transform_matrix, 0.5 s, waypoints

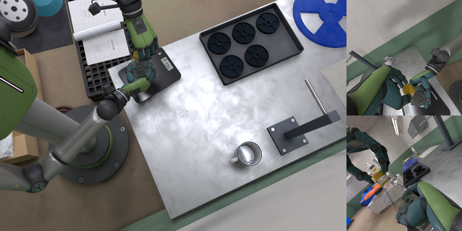R 308 375 129, -45 87 -21, 89 46 1, 36, tips 15 17 123, 20 67 125, 4 68 125, -12 74 121, -27 77 109. L 321 361 245, -7 -12 -99, -87 49 0, 24, tips 15 -26 124, 21 -67 125, 4 -63 125, -12 -60 122, -27 -62 109. Camera 627 56 1071, -12 21 -97, 87 49 0
right matrix: -0.104 0.886 -0.451 0.308 0.179 0.463 0.868 0.375 0.978 0.010 -0.207 0.129; gripper: 0.036; thumb: 0.015 0.017 0.123; index: 0.020 0.067 0.125; middle: 0.004 0.068 0.125; ring: -0.012 0.074 0.121; little: -0.027 0.077 0.109
left matrix: -0.483 -0.873 -0.066 0.321 -0.865 0.488 -0.119 0.361 0.136 -0.001 -0.991 0.245; gripper: 0.024; thumb: 0.015 -0.026 0.124; index: 0.021 -0.067 0.125; middle: 0.004 -0.063 0.125; ring: -0.012 -0.060 0.122; little: -0.027 -0.062 0.109

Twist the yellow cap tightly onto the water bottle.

right matrix: -0.103 0.886 -0.452 0.309 0.181 0.464 0.867 0.375 0.978 0.008 -0.208 0.127; gripper: 0.021; thumb: 0.014 0.053 0.113; index: 0.020 0.047 0.118; middle: 0.004 0.055 0.120; ring: -0.013 0.070 0.120; little: -0.027 0.073 0.109
left matrix: -0.488 -0.873 0.000 0.319 -0.873 0.488 -0.008 0.360 0.007 -0.004 -1.000 0.239; gripper: 0.010; thumb: 0.015 -0.036 0.122; index: 0.021 -0.064 0.124; middle: 0.004 -0.057 0.123
